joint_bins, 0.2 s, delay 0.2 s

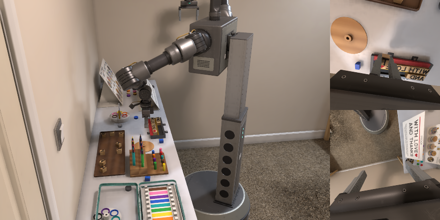R joints 168 45 -130 125 -84 52 -150, 343 -352 1389, 0 -1 -100, 84 54 0, 110. L joints 63 47 -104 117 -66 -32 5, 348 295 857, 0 0 -100, 49 -87 0, 19. Torso joints 876. Base. Camera -449 1698 1706, 39 -82 -42, -90 -43 -1

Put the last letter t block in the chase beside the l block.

128 128 128 128 128 128 128 255 136 97 108 124 131 128 163 0 128 128 128 128
